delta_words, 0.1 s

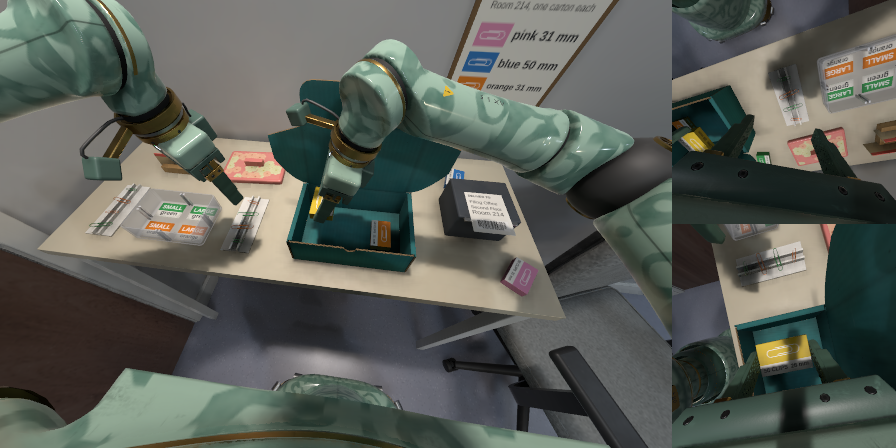R -22 320 269, -34 94 5, 13 0 99, 65. L -205 284 275, 9 99 12, -79 0 61, 80. Base. Camera 434, 0 83 56, 100 0 0

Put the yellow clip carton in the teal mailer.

R left 8 down 36 close 3 L right 0 B500500500
